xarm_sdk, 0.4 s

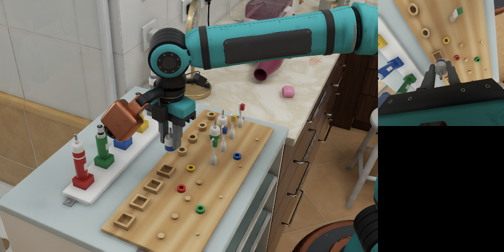R 517 387 105, 0 0 -100, -100 0 0, 27. Camera -32 1012 735, 51 -64 -58, -78 -63 1
arm.set_servo_cartesian([517.1, 386.7, 105.0, 179.9, 0.2, -89.7])
arm.set_gripper_position(208)

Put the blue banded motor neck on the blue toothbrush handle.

arm.set_servo_cartesian([599.0, 384.3, 138.3, 180.0, 0.1, -37.9])
arm.set_gripper_position(1)
